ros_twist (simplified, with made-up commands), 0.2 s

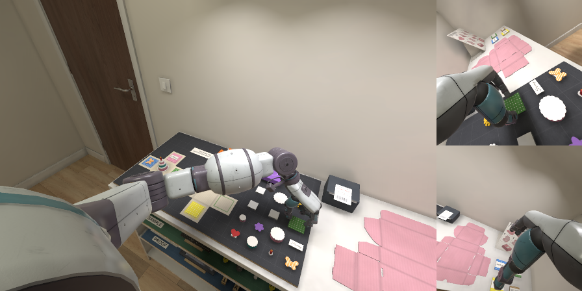R 632 -442 534, 0 0 -100, 100 0 0, 119, tips 21 -14 152, 30 130 154, 6 130 155. L 666 96 52, -1 1 -100, -17 99 1, 25, tips 21 -27 153, 22 -89 155, 9 -54 93. Base. Head 39 37. Camera 142 54 722, 62 51 -60, 63 -77 0

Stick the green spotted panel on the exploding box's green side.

right_twist: {linear: {x: 0.000, y: 0.000, z: 0.000}, angular: {x: 0.00, y: 0.00, z: 0.00}}
right_gripper: {position: 0.119}
right_thumb: {thumb_x: 0.000, thumb_y: 0.000, thumb_z: 0.000}
right_index: {index_x: 0.000, index_y: 0.000, index_z: 0.000}
right_middle: {middle_x: 0.000, middle_y: 0.000, middle_z: 0.000}
left_twist: {linear: {x: 0.001, y: -0.010, z: -0.035}, angular: {x: 0.00, y: 0.00, z: 0.00}}
left_gripper: {position: 0.024}
left_thumb: {thumb_x: 0.000, thumb_y: 0.000, thumb_z: 0.000}
left_index: {index_x: 0.000, index_y: 0.000, index_z: 0.000}
left_middle: {middle_x: 0.000, middle_y: 0.000, middle_z: 0.000}
cmd_vel: {linear: {x: 0.000, y: 0.000}, angular: {z: 0.00}}
head: {pan: 0.00, tilt: 0.00}
